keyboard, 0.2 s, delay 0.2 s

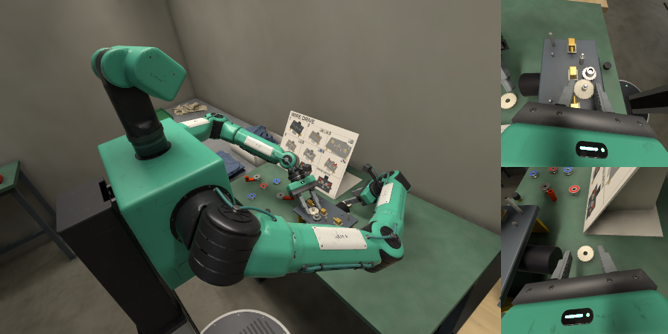R 276 799 847, -56 66 51, 67 -1 74, 51. L 105 749 758, 28 67 -69, -93 0 -38, 38. Base. Camera 851, -10 56 82, 98 18 0

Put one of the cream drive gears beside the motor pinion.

L> z10
